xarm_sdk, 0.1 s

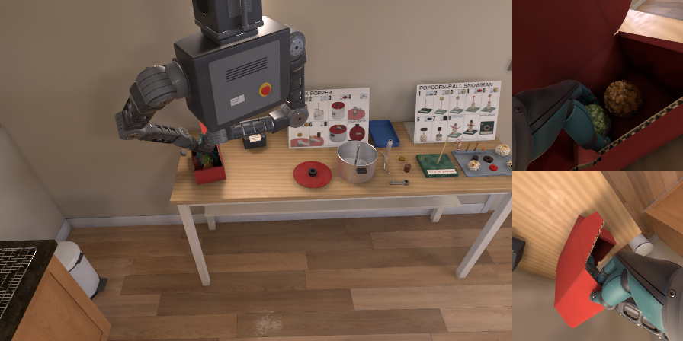R 261 35 261, 94 -30 -13, 1 43 -90, 0, tips 16 37 124, 20 52 125, 4 48 123, -12 47 121. L 361 21 17, 9 -4 -99, 35 94 -1, 62, tips 15 -10 124, 21 -87 125, 4 -87 125, -12 -88 122. Base. Camera -943 488 1221, 63 -36 -69, -54 -84 -6
right.set_servo_cartesian([260.6, 35.4, 260.9, -98.5, 24.4, -111.1])
right.set_gripper_position(0)
right.move_thumb(15.6, 37.2, 124.3)
right.move_index(20.0, 52.4, 124.7)
right.move_middle(4.2, 48.1, 122.7)
right.move_ring(-11.7, 47.2, 120.6)
left.set_servo_cartesian([360.6, 21.0, 17.5, -179.4, 5.8, 159.4])
left.set_gripper_position(546)
left.move_thumb(14.5, -10.1, 124.0)
left.move_index(21.2, -86.5, 125.2)
left.move_middle(3.8, -87.0, 125.3)
left.move_ring(-12.3, -88.4, 121.8)
base.move(0.0, 0.0, 0.0)

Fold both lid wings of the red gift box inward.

right.set_servo_cartesian([261.4, 40.4, 241.6, -97.9, 9.4, -108.4])
right.set_gripper_position(3)
right.move_thumb(16.1, 57.4, 116.7)
right.move_index(19.9, 41.6, 119.8)
right.move_middle(4.1, 47.8, 122.7)
right.move_ring(-11.6, 47.5, 120.7)
left.set_servo_cartesian([359.7, 23.6, 11.7, -179.8, 5.9, 159.6])
left.set_gripper_position(576)
left.move_thumb(15.3, -7.1, 124.1)
left.move_index(20.6, -86.5, 125.5)
left.move_middle(3.9, -86.9, 125.2)
left.move_ring(-12.3, -88.6, 121.8)
base.move(-0.1, -0.2, 0.0)
